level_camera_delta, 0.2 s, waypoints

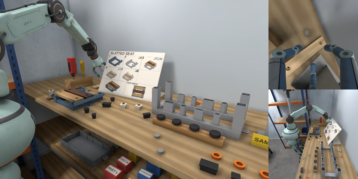R -242 267 1243, 29 89 35, 96 -25 -16, 70, tips 0 -43 147, 37 21 147, -37 21 147. Base. Camera 354, 0 30 95, 100 2 0

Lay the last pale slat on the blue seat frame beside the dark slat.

R505509496503500501501t500500500i500500500m500500500 B500500500
